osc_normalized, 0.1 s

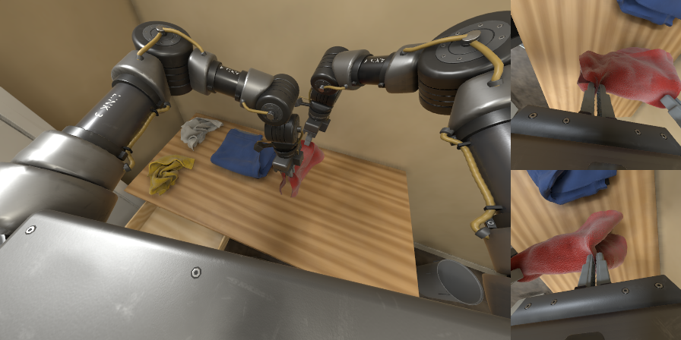R 621 -91 1040, -3 1 -100, 95 -31 -3, 5. L 463 -38 1040, 7 -26 -96, 95 -27 14, 7. Base. Head 12 56. Camera 120 14 1534, 55 12 -83, 21 -98 0

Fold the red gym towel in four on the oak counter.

[-0.039, 0.025, -0.066, -0.001, 0.001, 0.043, 1.00, -0.050, -0.003, -0.066, -0.024, 0.006, 0.048, 0.87, 0.000, 0.000, 0.000, 0.000, 0.000]
